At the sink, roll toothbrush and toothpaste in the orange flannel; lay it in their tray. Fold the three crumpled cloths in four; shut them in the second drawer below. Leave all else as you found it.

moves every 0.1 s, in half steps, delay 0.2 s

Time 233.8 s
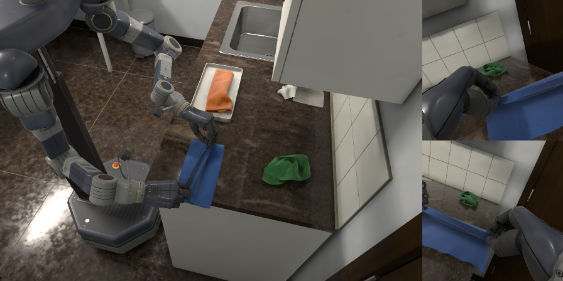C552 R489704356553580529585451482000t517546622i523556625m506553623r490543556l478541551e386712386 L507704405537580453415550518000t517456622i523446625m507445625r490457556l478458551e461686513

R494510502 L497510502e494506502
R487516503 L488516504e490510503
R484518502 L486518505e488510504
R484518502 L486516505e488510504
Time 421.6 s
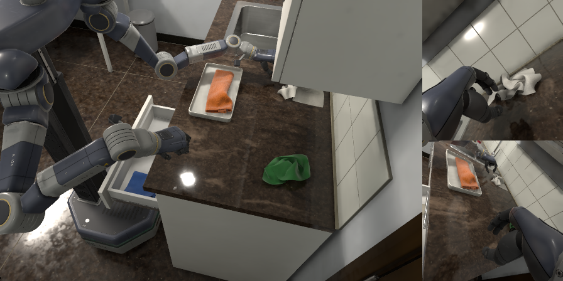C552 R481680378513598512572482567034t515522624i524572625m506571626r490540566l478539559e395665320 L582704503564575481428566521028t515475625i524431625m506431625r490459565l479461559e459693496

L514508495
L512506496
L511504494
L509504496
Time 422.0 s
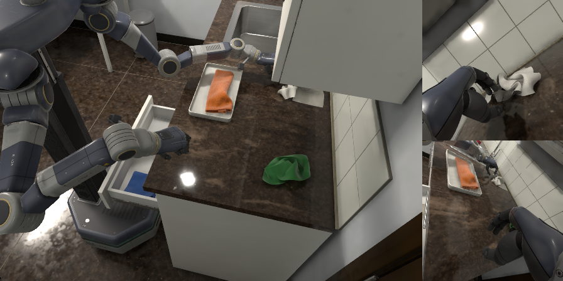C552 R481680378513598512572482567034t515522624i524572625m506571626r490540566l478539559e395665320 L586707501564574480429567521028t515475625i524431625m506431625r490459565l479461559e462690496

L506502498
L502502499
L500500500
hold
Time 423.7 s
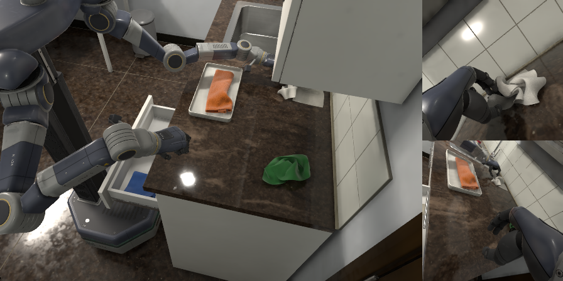C552 R481680378513598512572482567034t515522624i524572625m506571626r490540566l478539559e395665320 L593707498564575480429567521027t515474624i524432625m506432625r490459565l479461559e468683497

Li500500499
L496498501t500499500i500504499m500502499
Lt501494499i500506499m500505499r500500499l500500499
Lt500499500i500501500m500501500r500500501l500499500
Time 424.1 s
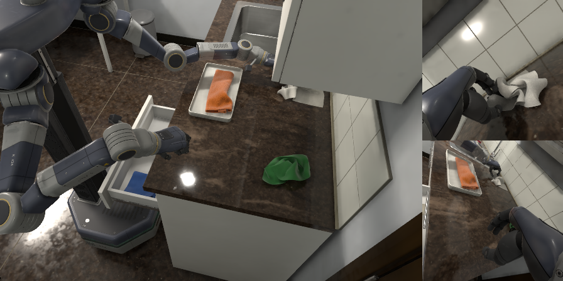C552 R481680378513598512572482567034t515522624i524572625m506571626r490540566l478539559e395665320 L593706498564575480429567521028t515474624i524432626m506432625r490459565l479461559e469683497

Lt501494499i500502499m500503499r500500499l500499499
L496498501t500500501i500500501m500502501r500500501l500500501
Li500501500m500501500
L493496500t500495499i499504499m500503499r500500499l500500499
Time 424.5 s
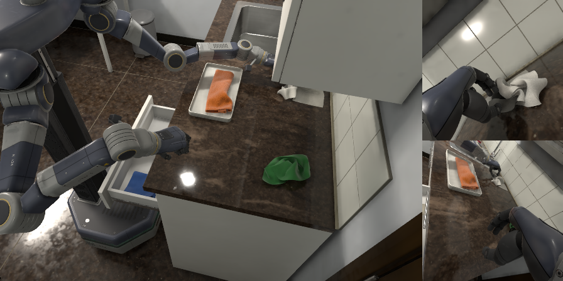C552 R481680378513598512572482567034t515522624i524572625m506571626r490540566l478539559e395665320 L593706498564575480429567521019t516470623i524436625m506435624r490459565l479460559e468683497

Lt499500500i500501500m501500500r500501500l501500500
L494498499t500496499i500502500m500502500r500500499l500500499
L494500502t500500501m500501501r500500501l500500501
L494500502t500498501i500504501m500504501
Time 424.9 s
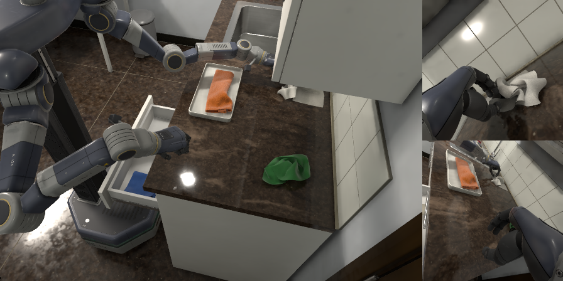C552 R481680378513598512572482567034t515522624i524572625m506571626r490540566l478539559e395665320 L592706498564575480429567521016t515468624i523438625m506437625r490460565l479461559e468684496

L494500502t500498501m500504501
L493500500t500496500i500505500m500505500
L493500500t500495500i500507499m500506499
L496500501t500495500i500507500m500506500
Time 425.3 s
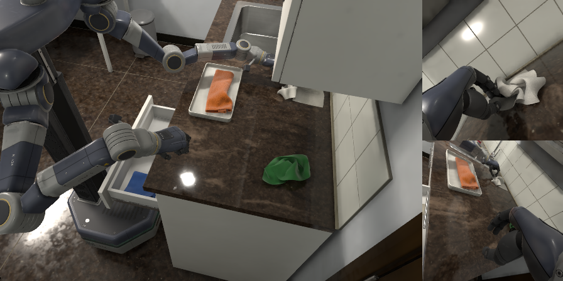C552 R481680378513598512572482567034t515522624i524572625m506571626r490540566l478539559e395665320 L592706499564574480429567521010t515466625i523441626m506441626r490460566l478461560e467684496

Lt500496500i500505500m500505500
Lt500495500i500504499m500505500
Lt500495500i500506498m500506500
Lt500495500i500504499m500505500
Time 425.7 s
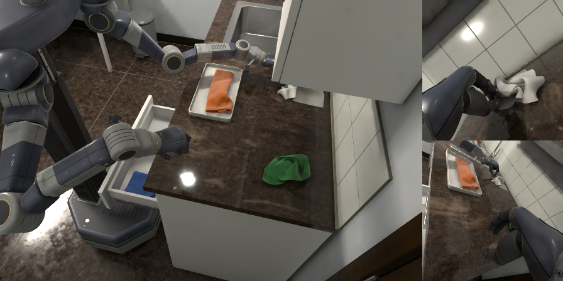C552 R481680378513598512572482567034t515522624i524572625m506571626r490540566l478539559e395665320 L591707499564575480429567521000t515461624i524449626m506448626r490460566l478461560e467685496

Lt500494499
Li499501500
Lt500491497i498504499m499506497r500500499l501500499
Lt501485494i497507497m499508495r500500497l501500497
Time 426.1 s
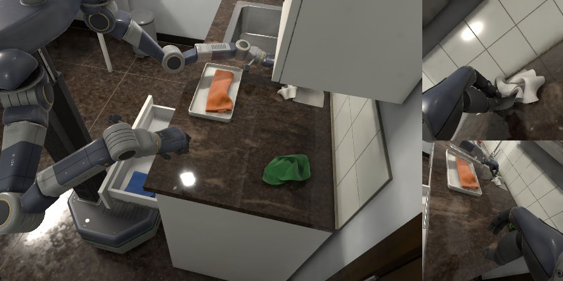C552 R481680378513598512572482567034t515522624i524572625m506571626r490540566l478539559e395665320 L591707499564575480429567521000t515459625i524450626m507451627r490460566l478461560e467685496

Lt502480492i497509496m498511494
Lr500500497l501500497
Lr500500497l501500498
Lr500500497l500500498
Lr500500497l500500498
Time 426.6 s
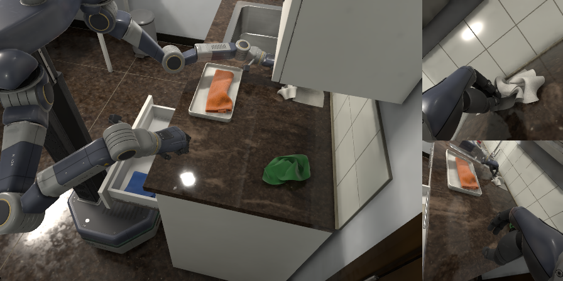C552 R481680378513598512572482567034t515522624i524572625m506571626r490540566l478539559e395665320 L591707499564575480429567521000t515457625i524451625m505453626r490460562l479461556e467685496

Lr500500497l500500498
Ll500499498
Lr500499498l500499498
Lr500499498
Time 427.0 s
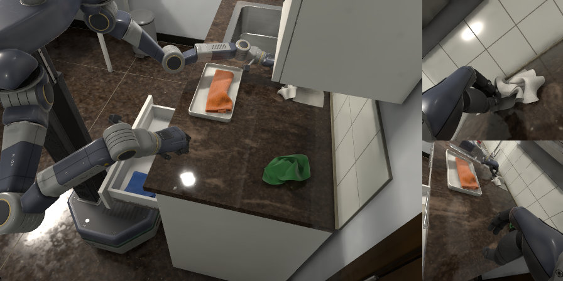C552 R481680378513598512572482567034t515522624i524572625m506571626r490540566l478539559e395665320 L591707499564575480429567521000t515457625i524451625m505453626r490460559l479461554e467685496

Ll500499499
Lr499499499l500499499
Ll500499499
Lr500499499
Lr500498499
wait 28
L494496502
L492494506t501486495i498506498m500506496r500501502l500500501
L489492508t500499498i500497500m501495499r500504504l501502505
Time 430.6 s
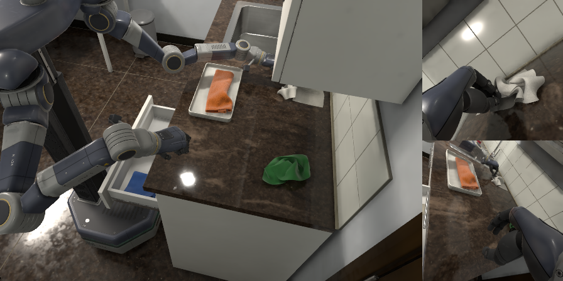C552 R481680378513598512572482567034t515522624i524572625m506571626r490540566l478539559e395665320 L591707499564575480429567521000t515457625i524451625m505453626r490457556l478458551e467685496

L488492511501500502500t500502500i500496500m501494500r500502508
L487492513t500511500i499493499m501487500r500501505l501502506
L485490514t500503500i501493501m500496500r500500503
L484488515501500502500t500509500i501488500m500491500r500500502l500500503
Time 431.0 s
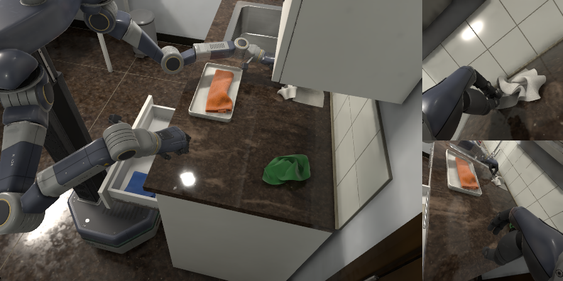C552 R481680378513598512572482567034t515522624i524572625m506571626r490540566l478539559e395665320 L589705501563575481428566522000t515460624i523450626m506448625r490460562l479460556e466686497

L485488514t500502500i500495500m500498500r500500502
L486490511500500503500t500509500i500491499m500491500r500500502
L488492511t500502500i500497500m500498500r500500502
L492492509t500508500i500492500m500492500r500500501
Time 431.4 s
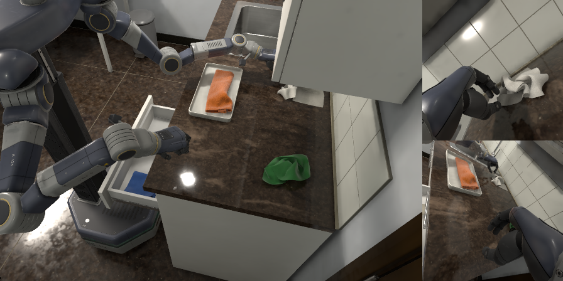C552 R481680378513598512572482567034t515522624i524572625m506571626r490540566l478539559e395665320 L586703503562576481427565522012t515467625i524440626m506439625r490460565l479461559e464688498

L492494506m500495500
hold
Li500498500
hold
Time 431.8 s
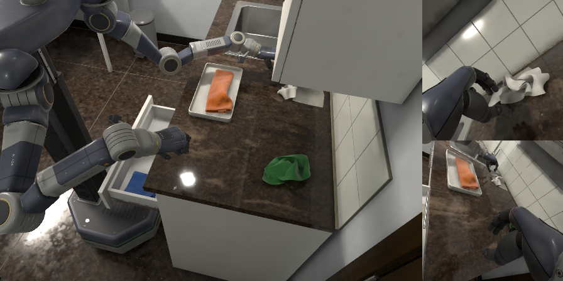C552 R481680378513598512572482567034t515522624i524572625m506571626r490540566l478539559e395665320 L585702505562576481427565522028t515475625i524432625m506431625r490460566l479461559e463689498

hold
L498498501494494502500
L498498501488488504500t500499500i500501500
L497498500487486503500
L497498500487486503500m500501500
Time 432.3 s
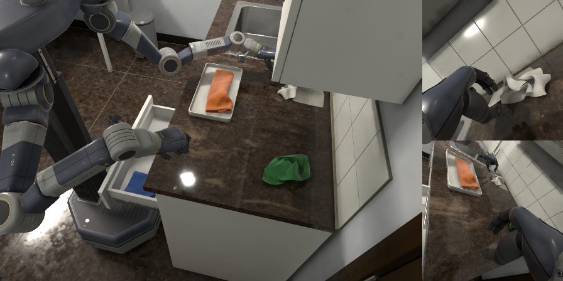C552 R481680378513598512572482567034t515522624i524572625m506571626r490540566l478539559e395665320 L585702505561576481426564518030t515476625i524431626m506431625r490460566l479461559e463689498

L498500501482484503500
L498498504478480504500
L497498502479478506500
L497500500479478506500t500498500i500501500
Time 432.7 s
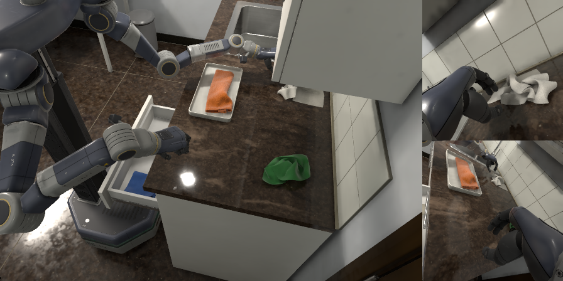C552 R481680378513598512572482567034t515522624i524572625m506571626r490540566l478539559e395665320 L585702505562576478423563500028t515475625i524432626m506432625r490460566l479461559e461691495

L497500500478478504500t500499500m500501500
L498498501476476505500t500499500
L498498501475476507500
L498500501475476507500i500501500m500501500
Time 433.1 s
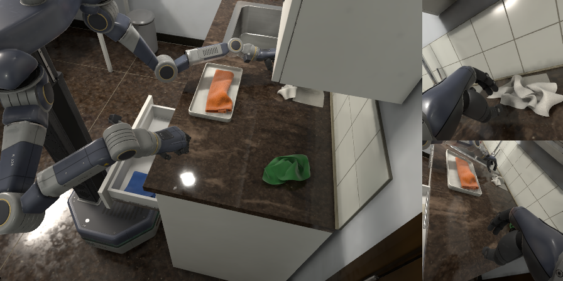C552 R481680378513598512572482567034t515522624i524572625m506571626r490540566l478539559e395665320 L585703505563574477422558477026t515474625i524433626m506432625r490460566l479461559e460692491

L498500501475474507500
L498498501472472506500t500498500
L498500501472474506500t500499500
L498500501475474507500t500498500i500501500m500501500
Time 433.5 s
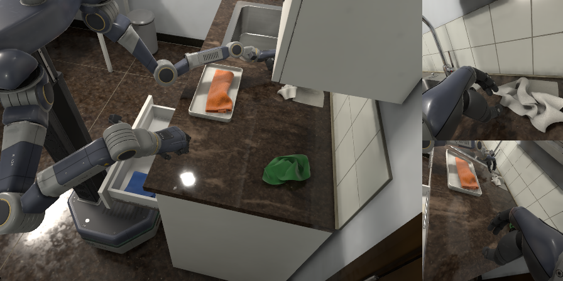C552 R481680378513598512572482567034t515522624i524572625m506571626r490540566l478539559e395665320 L585703506564572474427547451025t515474625i524433626m506433625r490460566l479461559e460691482

L498500501475474507500t500500499
L498498501475474507500t500498500
L498500501475474507500t499500500
L498500501475476507500t500501500i500501500
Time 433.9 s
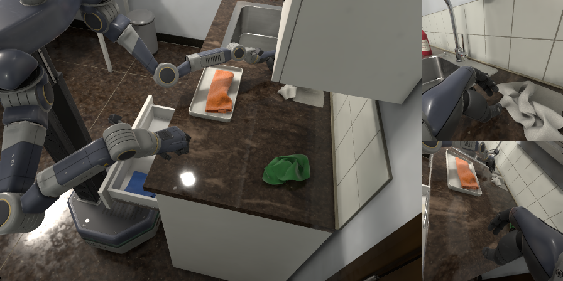C552 R481680378513598512572482567034t515522624i524572625m506571626r490540566l478539559e395665320 L585703506566570472437532429023t515472624i524434625m506434625r490460566l479461559e463686472

L497500502476476508500t500501500
L497500502478478507500t500499500
L498500501479478506500t500499500m500501500
L498500504479478506500i500501500
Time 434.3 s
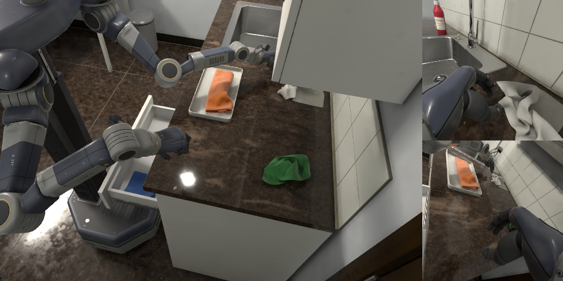C552 R481680377513598512572482567034t515522624i524572625m506571626r490540566l478539559e395665320 L585703505568568471450514414022t515472624i524435625m506434625r490460566l479461559e467677464

L497498502481482505500
L497500502485484504500
L498500501485486504500t500499500m500501500
L498500501485486504500t500501500m499500500
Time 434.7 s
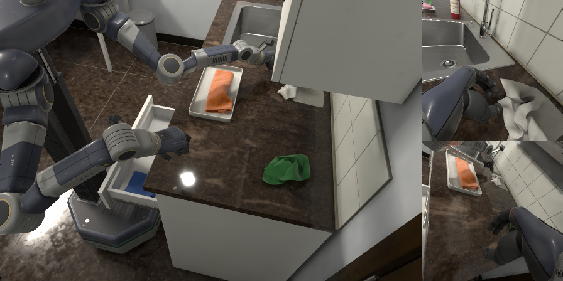C552 R481680377513598512572482567034t515522624i524572625m506571626r490540566l478539559e395665320 L586703506570566472463499407021t515471624i524436625m506435625r490460566l479461559e469670461

L498500504487486503500t500496499i500503499m500502499
L500502503490488503500t501500500i500501500m501500500
L503504500494494502500t500495499i500502499m500502499r500500499
L504506499t501491498i499504499m500504499r500500497l500500498
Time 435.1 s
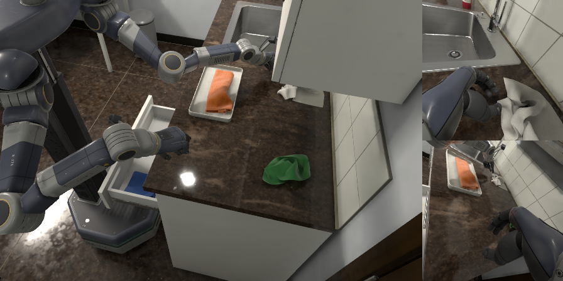C552 R481680377513598512572482567034t515522624i524572625m506571626r490540566l478539559e395665320 L586704506571565472474488404018t515470624i524438625m506436625r490460566l479461559e471668461

L510510497t501488497i499505498m499506498l501500497
L514512495t501492498i499504499m500504499r500500497
L515514493t499508502i501496501m500497501r500500502l500500502
L514514495m500495502r500500502l500500502
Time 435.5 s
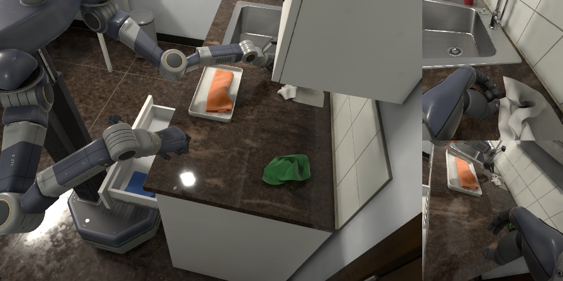C552 R481680377513598512572482567034t515522624i524572625m506571626r490540566l478539559e395665320 L588706505571565472475486404004t516460622i523442624m506441623r490460563l479461557e472667463

L510512497m500496502
L506508498i500498501r500500501l500500501
L502504499r500500501
hold
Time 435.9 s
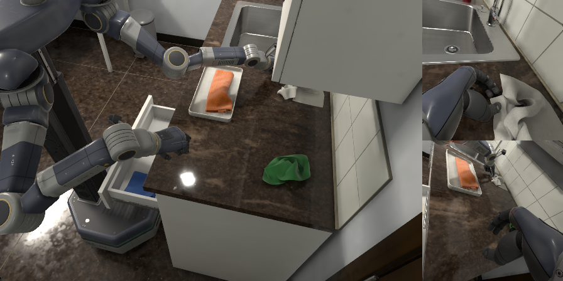C552 R481680378513598512572482567034t515522624i524572625m506571626r490540566l478539559e395665320 L592709503571565472475486404017t515469624i524437625m506437625r490460565l479461559e473667467

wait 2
L497498500t500498500i500502500m500502500
L498498497t501493499i500504499m500504499r500500499l500500499
Lt500499500i500501500m500501500r500500501l501500500
L498498497t500495499i500503499m500503499r500500499l500500499
